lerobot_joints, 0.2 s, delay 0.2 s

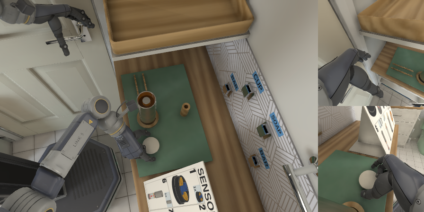R joints -27 12 -19 68 -44 -95 158, 453 -113 23, 58 -8 -81, -14 -99 0, 50, tips 15 2 124, 14 91 125, 6 43 73, -10 40 62, -22 40 56. L joints 11 -18 1 143 2 -82 37, 354 226 241, 27 -34 -90, -77 -63 1, 96, tips 15 12 123, 21 -106 124, 4 -106 125, -13 -107 122, -28 -104 102. Torso joints 740. Base. Camera 410 -261 786, 15 34 -93, 93 -36 2
{"right_j1.pos": -26.8, "right_j2.pos": 12.5, "right_j3.pos": -19.3, "right_j4.pos": 68.4, "right_j5.pos": -43.7, "right_j6.pos": -94.8, "right_j7.pos": 157.6, "right_grip.pos": 52, "right_thumb_x.pos": 14.9, "right_thumb_y.pos": 2.1, "right_thumb_z.pos": 124.4, "right_index_x.pos": 14.5, "right_index_y.pos": 90.9, "right_index_z.pos": 125.5, "right_middle_x.pos": 6.1, "right_middle_y.pos": 43.5, "right_middle_z.pos": 72.9, "right_ring_x.pos": -10.0, "right_ring_y.pos": 40.5, "right_ring_z.pos": 61.8, "right_little_x.pos": -21.9, "right_little_y.pos": 39.7, "right_little_z.pos": 56.2, "left_j1.pos": 10.9, "left_j2.pos": -17.6, "left_j3.pos": 0.8, "left_j4.pos": 143.3, "left_j5.pos": 2.1, "left_j6.pos": -81.9, "left_j7.pos": 37.3, "left_grip.pos": 100, "left_thumb_x.pos": 15.0, "left_thumb_y.pos": 12.0, "left_thumb_z.pos": 123.1, "left_index_x.pos": 21.1, "left_index_y.pos": -105.6, "left_index_z.pos": 124.2, "left_middle_x.pos": 4.0, "left_middle_y.pos": -106.2, "left_middle_z.pos": 125.3, "left_ring_x.pos": -12.6, "left_ring_y.pos": -106.9, "left_ring_z.pos": 121.5, "left_little_x.pos": -28.2, "left_little_y.pos": -104.4, "left_little_z.pos": 102.2, "t1.pos": 740.4, "forward.pos": 0.0, "left.pos": 0.0, "turn_left.pos": 0.0}

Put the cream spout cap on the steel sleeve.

{"right_j1.pos": -21.4, "right_j2.pos": 0.0, "right_j3.pos": -19.2, "right_j4.pos": 79.7, "right_j5.pos": -52.6, "right_j6.pos": -76.0, "right_j7.pos": 146.6, "right_grip.pos": 53, "right_thumb_x.pos": 15.0, "right_thumb_y.pos": 2.4, "right_thumb_z.pos": 124.4, "right_index_x.pos": 14.5, "right_index_y.pos": 91.1, "right_index_z.pos": 125.4, "right_middle_x.pos": 6.1, "right_middle_y.pos": 43.5, "right_middle_z.pos": 74.4, "right_ring_x.pos": -9.9, "right_ring_y.pos": 40.4, "right_ring_z.pos": 64.6, "right_little_x.pos": -20.9, "right_little_y.pos": 39.7, "right_little_z.pos": 58.2, "left_j1.pos": 10.9, "left_j2.pos": -17.7, "left_j3.pos": 0.8, "left_j4.pos": 143.4, "left_j5.pos": 2.1, "left_j6.pos": -81.9, "left_j7.pos": 37.3, "left_grip.pos": 100, "left_thumb_x.pos": 15.0, "left_thumb_y.pos": 11.9, "left_thumb_z.pos": 123.1, "left_index_x.pos": 21.1, "left_index_y.pos": -105.6, "left_index_z.pos": 124.2, "left_middle_x.pos": 4.0, "left_middle_y.pos": -106.2, "left_middle_z.pos": 125.3, "left_ring_x.pos": -12.6, "left_ring_y.pos": -106.9, "left_ring_z.pos": 121.5, "left_little_x.pos": -28.2, "left_little_y.pos": -104.4, "left_little_z.pos": 102.2, "t1.pos": 740.4, "forward.pos": -0.1, "left.pos": 0.1, "turn_left.pos": 0.0}
